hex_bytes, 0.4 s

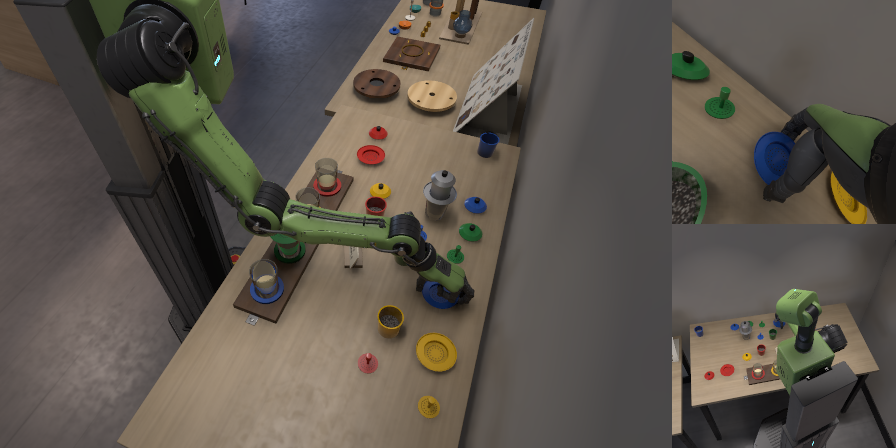R 241 884 526, 2 100 -1, 96 -2 -28, 80, tips 15 -2 124, 24 94 126, 7 93 125, -10 40 63. Base. Camera 900, 0 77 64, 100 0 0

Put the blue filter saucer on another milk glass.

7FE7685B38037FF81D51C800800800800800800800800800800800800800800800
